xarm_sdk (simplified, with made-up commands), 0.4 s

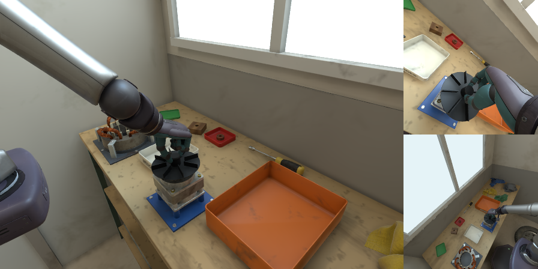R 454 -142 995, 0 1 -100, 100 6 1, 9, tips 15 31 124, 17 66 125, 6 45 63, -10 43 56, -22 42 51. Base. Camera 214 -590 1360, 52 69 -51, 78 -62 -5
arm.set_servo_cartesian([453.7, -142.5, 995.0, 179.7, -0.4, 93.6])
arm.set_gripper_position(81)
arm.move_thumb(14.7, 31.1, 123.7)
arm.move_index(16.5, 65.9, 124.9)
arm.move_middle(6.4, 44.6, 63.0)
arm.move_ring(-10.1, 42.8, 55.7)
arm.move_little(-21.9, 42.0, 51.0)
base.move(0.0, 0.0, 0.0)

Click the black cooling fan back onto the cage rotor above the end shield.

arm.set_servo_cartesian([453.6, -142.1, 990.5, 179.7, -0.5, 93.6])
arm.set_gripper_position(0)
arm.move_thumb(19.8, 61.1, 110.7)
arm.move_index(20.4, 35.8, 111.8)
arm.move_ring(-10.3, 43.0, 55.3)
arm.move_little(-21.5, 42.0, 51.0)
base.move(0.1, 0.0, 0.0)
